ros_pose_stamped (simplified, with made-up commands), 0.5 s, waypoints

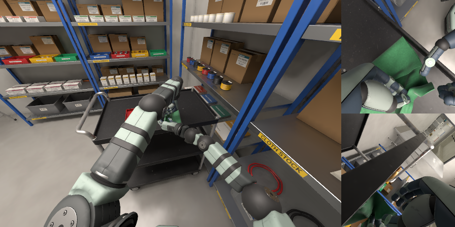R 531 328 913, 74 66 -14, -67 74 -3, 26, tips 13 20 104, 18 59 105, 4 59 105, -11 59 102. L 584 354 912, -54 49 -68, -51 45 73, 0, tips 12 -32 105, 14 -43 105, 4 -40 106, -11 -39 102. Head 32 39. Camera 129 47 1360, 66 41 -63, 52 -85 0
right_pose: {position: {x: 0.5313, y: 0.3276, z: 0.9133}, orientation: {x: -0.279, y: 0.702, z: 0.223, w: 0.616}}
right_gripper: {position: 0.0258}
right_thumb: {thumb_x: 0.0127, thumb_y: 0.0202, thumb_z: 0.1044}
right_index: {index_x: 0.0180, index_y: 0.0588, index_z: 0.1053}
right_middle: {middle_x: 0.0036, middle_y: 0.0586, middle_z: 0.1048}
right_ring: {ring_x: -0.0107, ring_y: 0.0593, ring_z: 0.1019}
left_pose: {position: {x: 0.5836, y: 0.3537, z: 0.9118}, orientation: {x: 0.377, y: -0.837, z: -0.363, w: 0.160}}
left_gripper: {position: 0.0000}
left_thumb: {thumb_x: 0.0116, thumb_y: -0.0315, thumb_z: 0.1047}
left_index: {index_x: 0.0144, index_y: -0.0425, index_z: 0.1054}
left_middle: {middle_x: 0.0043, middle_y: -0.0396, middle_z: 0.1055}
left_ring: {ring_x: -0.0105, ring_y: -0.0386, ring_z: 0.1024}
head: {pan: 0.551, tilt: 0.680}

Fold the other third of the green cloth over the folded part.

right_pose: {position: {x: 0.5455, y: 0.3406, z: 0.9129}, orientation: {x: -0.279, y: 0.702, z: 0.223, w: 0.616}}
right_gripper: {position: 0.0262}
right_thumb: {thumb_x: 0.0128, thumb_y: 0.0201, thumb_z: 0.1044}
right_index: {index_x: 0.0184, index_y: 0.0587, index_z: 0.1053}
right_middle: {middle_x: 0.0036, middle_y: 0.0585, middle_z: 0.1049}
right_ring: {ring_x: -0.0107, ring_y: 0.0588, ring_z: 0.1019}
left_pose: {position: {x: 0.5835, y: 0.3538, z: 0.9119}, orientation: {x: 0.377, y: -0.837, z: -0.363, w: 0.161}}
left_gripper: {position: 0.0001}
left_thumb: {thumb_x: 0.0154, thumb_y: -0.0538, thumb_z: 0.0950}
left_index: {index_x: 0.0160, index_y: -0.0302, index_z: 0.1002}
left_middle: {middle_x: 0.0042, middle_y: -0.0326, middle_z: 0.1016}
